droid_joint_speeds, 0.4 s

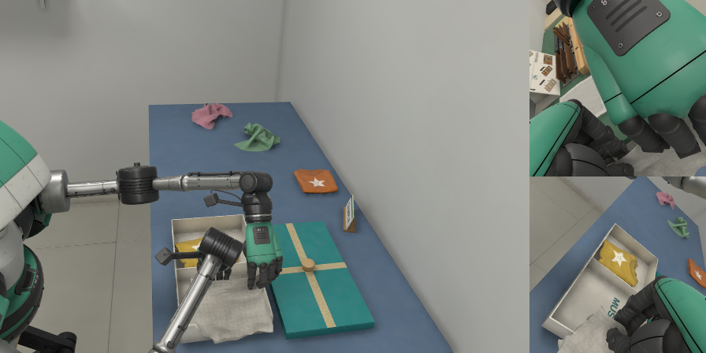R joints 87 35 -54 93 102 -88 -34, 496 -58 245, 1 0 -100, -1 100 0, 0, tips 18 50 119, 17 62 126, 4 54 125, -12 51 122, -28 52 109. L joints 100 5 -63 47 99 -85 -46, 598 -59 244, -1 0 -100, -2 100 0, 0, tips 17 -38 124, 22 -52 126, 2 -48 124, -12 -46 122, -28 -49 110. Torso joints 208. Base. Camera 424 -809 990, 20 83 -52, 98 -19 7

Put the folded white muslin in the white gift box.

[-0.16, 0.13, 0.01, 0.09, -0.04, 0.07, -0.10, 1.00, 0.000, 0.000, 0.000, 0.000, 0.000, 0.000, 0.000, 0.000, 0.000, 0.000, 0.000, 0.000, 0.000, 0.000, 0.000, -0.12, -0.05, -0.02, 0.02, -0.07, 0.11, 0.00, 1.00, 0.000, 0.000, 0.000, 0.000, 0.000, 0.000, 0.000, 0.000, 0.000, 0.000, 0.000, 0.000, 0.000, 0.000, 0.000, 0.000, 0.000, 0.000, 0.000]
